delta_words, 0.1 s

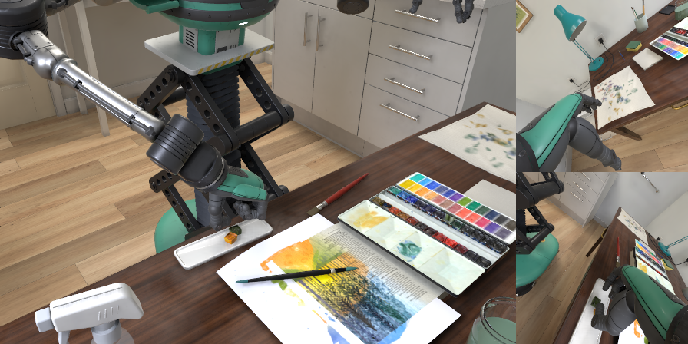R -34 496 603, -1 100 1, 83 0 56, 14, tips 17 26 106, 17 67 108, 6 43 74, -10 40 66, -21 39 59. L 419 271 1098, 0 100 0, -72 0 69, 96, tips 15 12 123, 21 -106 124, 4 -106 125, -13 -107 122, -28 -104 102. Base. Camera 1270, 0 55 84, 100 0 0

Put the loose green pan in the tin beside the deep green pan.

R left 6 down 15 near 1 cw 2 close 1t500500500i501499500m499500500r500500500l500500500 L right 0 B500500500
